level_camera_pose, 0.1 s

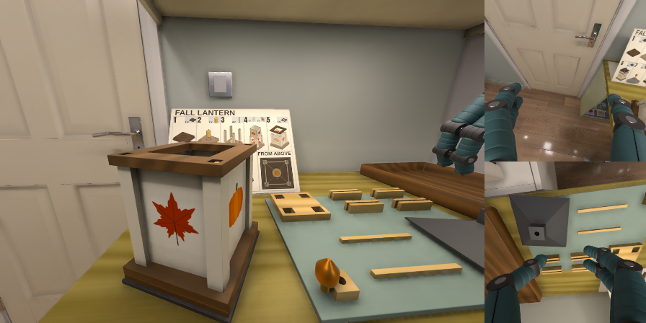R 343 54 225, 0 97 24, -100 0 -2, 56, tips 0 -37 145, 12 36 146, -12 36 147. L -472 -102 117, -15 64 75, 98 -1 21, 126, tips 0 75 145, 12 -74 147, -12 -74 147. Base. Head 0 14. Camera 214, 0 24 97, 100 0 0
R586514306500597524400500498056t500500500i500500500m500500500 L382474279485564575598499521126t500500500i500500500m500500500 B500500500 E500500

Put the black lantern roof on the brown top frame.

R598520305502597526400500506056
